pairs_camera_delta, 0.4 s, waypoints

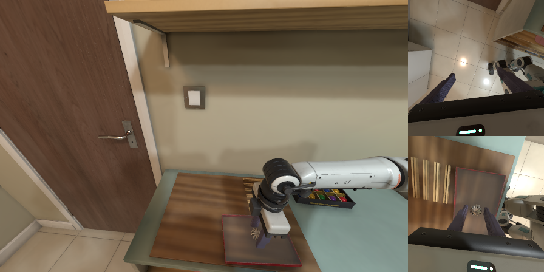R 172 314 437, 0 87 50, -3 50 -87, 48. L -445 313 127, 0 87 50, 93 -18 31, 128. Base. Head -21 30. Camera 530, 0 -87 -50

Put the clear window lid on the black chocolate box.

R: position x=+0 y=+0 z=+0 rotation rx=+0.1 ry=+0.0 rz=+0.0 grip=-4 | L: position x=+0 y=+1 z=-1 | base forward=+0 left=+0 turn_left=+0.0 | head pan=+0.1 tilt=+0.1
